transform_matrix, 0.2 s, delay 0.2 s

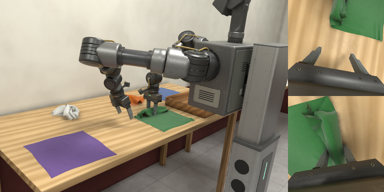R 517 -28 815, 0 0 -100, 100 -3 0, 43. L 498 199 856, -1 -42 -91, -100 3 0, 90. Base. Camera -481 1079 1346, 67 -69 -28, -70 -71 7
right matrix: 0.031 1.000 -0.001 0.517 1.000 -0.031 -0.004 -0.028 -0.005 -0.001 -1.000 0.815; gripper: 0.043
left matrix: -0.031 -0.999 -0.013 0.498 -0.907 0.033 -0.420 0.199 0.420 -0.001 -0.908 0.856; gripper: 0.090
base: 0.000 0.000 0.000

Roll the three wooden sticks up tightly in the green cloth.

right matrix: 0.031 1.000 0.001 0.521 1.000 -0.031 -0.001 -0.028 -0.001 0.001 -1.000 0.814; gripper: 0.039
left matrix: -0.033 -0.999 -0.012 0.498 -0.908 0.035 -0.418 0.199 0.418 -0.002 -0.908 0.856
